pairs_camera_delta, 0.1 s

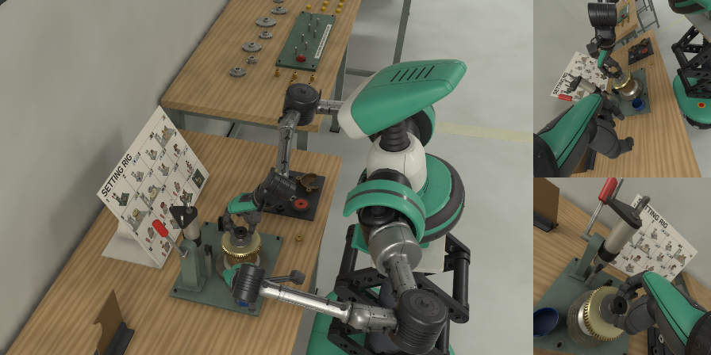R -70 144 1565, -1 74 67, -91 -29 31, 31, tips 13 23 124, 24 69 125, 6 69 126, -10 43 56, -22 42 51. L -38 276 1316, -1 74 67, 17 67 -73, 22, tips 15 -21 124, 15 -72 125, 6 -43 74, -10 -40 66, -21 -39 60. Base. Camera 1321, 1 -74 -67

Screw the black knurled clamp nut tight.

R: position x=+1 y=+1 z=+0 rotation rx=+0.0 ry=-21.9 rz=-20.5 grip=+3 thumb thumb_x=-1 thumb_y=-1 thumb_z=+0 index index_x=+0 index_y=+2 index_z=+0 middle middle_x=+0 middle_y=+2 middle_z=+0 ring ring_x=+0 ring_y=-1 ring_z=+0 little little_x=+0 little_y=+0 little_z=+0 | L: position x=+0 y=+0 z=+0 rotation rx=-0.1 ry=+0.0 rz=+0.0 grip=-1 thumb thumb_x=+0 thumb_y=+0 thumb_z=+0 index index_x=+0 index_y=+0 index_z=+0 middle middle_x=+0 middle_y=+0 middle_z=+0 ring ring_x=+0 ring_y=+0 ring_z=+0 little little_x=+0 little_y=+0 little_z=+0 | base forward=+0 left=+0 turn_left=+0.0
